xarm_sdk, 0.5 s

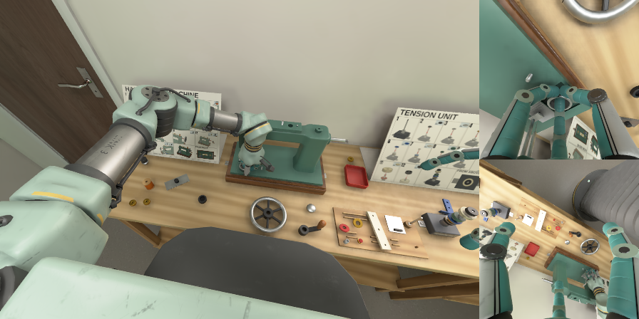R 303 -351 398, 0 0 -100, 0 100 0, 142, tips 0 -82 147, 71 41 147, -71 41 147. L 537 49 71, 6 6 -100, -99 15 -5, 7, tips 0 10 144, 7 -4 143, -15 -7 146. Base. Head 10 52. Camera 100 11 691, 61 11 -79, 17 -99 0
right.set_servo_cartesian([303.4, -350.5, 398.2, 179.9, -0.1, 180.0])
right.set_gripper_position(850)
right.move_thumb(0.0, -81.8, 146.7)
right.move_index(70.7, 40.8, 146.7)
right.move_middle(-70.7, 40.8, 146.7)
left.set_servo_cartesian([537.1, 49.0, 70.8, -177.1, 4.0, -98.5])
left.set_gripper_position(39)
left.move_thumb(0.0, 9.7, 143.6)
left.move_index(6.8, -3.9, 143.4)
left.move_middle(-14.7, -7.3, 146.2)
base.move(0.0, 0.0, 0.0)
head.move(9.7, 51.8)

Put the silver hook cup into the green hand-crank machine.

right.set_servo_cartesian([303.5, -350.8, 398.1, 179.9, -0.1, 180.0])
right.move_middle(-70.7, 40.8, 146.8)
left.set_servo_cartesian([517.6, 48.1, 104.3, -177.1, 4.0, -98.5])
left.set_gripper_position(276)
left.move_thumb(0.0, 31.3, 146.8)
left.move_index(27.1, -15.8, 146.7)
left.move_middle(-23.9, -14.3, 146.2)
base.move(0.1, 0.1, 0.0)
